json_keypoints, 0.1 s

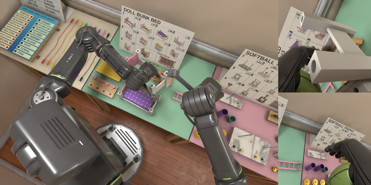R 478 -129 1206, 0 0 -100, 100 0 0, 96, tips 15 -12 123, 21 106 124, 4 106 125, -13 107 122, -28 104 102. L 446 112 987, -3 28 -96, -100 -1 2, 96, tips 16 21 119, 22 -113 120, 4 -112 123, -12 -105 123, -28 -103 102. Base. Camera 191 -137 1829, 20 24 -95, 75 -66 -1
{"right": {"points": [477.9, -129.4, 1326.2, 419.5, -129.5, 1206.4, 535.5, -129.5, 1206.0], "thumb": [15.0, -12.0, 123.1], "index": [21.1, 105.6, 124.2], "middle": [4.0, 106.3, 125.3], "ring": [-12.5, 106.7, 121.6], "little": [-28.1, 104.4, 102.2]}, "left": {"points": [449.6, 78.2, 1102.5, 388.5, 111.8, 988.9, 504.4, 112.8, 986.0], "thumb": [15.5, 20.8, 118.7], "index": [21.7, -113.3, 119.9], "middle": [3.9, -111.6, 123.4], "ring": [-11.8, -104.9, 122.7], "little": [-28.2, -103.5, 102.2]}, "base": [0.0, 0.0, 0.000]}

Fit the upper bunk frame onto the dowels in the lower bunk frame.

{"right": {"points": [477.8, -130.2, 1326.2, 419.6, -130.2, 1206.3, 535.6, -130.2, 1206.1]}, "left": {"points": [445.5, 72.9, 1131.1, 381.9, 103.6, 1018.1, 497.5, 112.7, 1015.0], "thumb": [12.4, 8.1, 121.7], "index": [21.7, -93.5, 125.8], "middle": [2.2, -98.7, 125.3], "ring": [-11.1, -102.8, 123.3]}, "base": [0.0, 0.1, 0.000]}
